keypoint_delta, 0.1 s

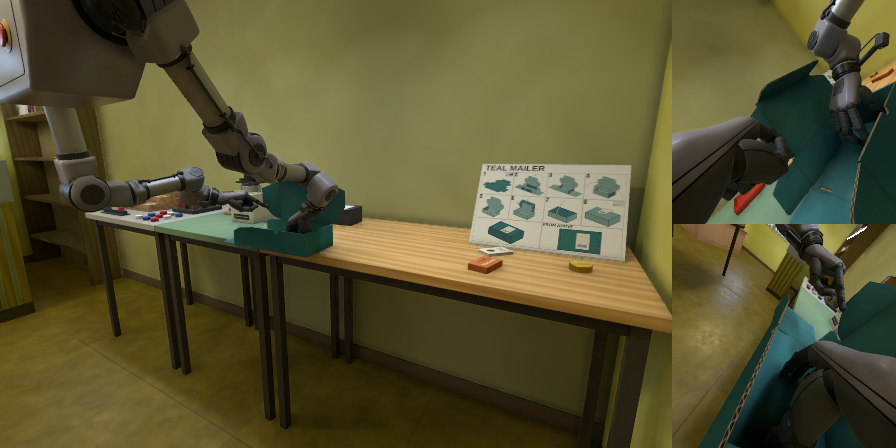R -127 313 1121, 2 100 3, -77 0 64, 68, tips 15 6 125, 24 88 125, 5 89 125, -14 88 122, -37 89 109. L -307 233 1240, 54 81 23, -75 59 -31, 0, tips 32 -78 95, 26 -107 124, 5 -40 64, -11 -37 58, -27 -36 55. Base. Camera 1110, 0 21 98, 100 2 0

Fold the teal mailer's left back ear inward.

R496514495506498496499501502t498501500i500503500m500501500r500500500l500499500 L498500504500500499500500499t501500500i500496498m500501500r500500500l500500500 B500500500
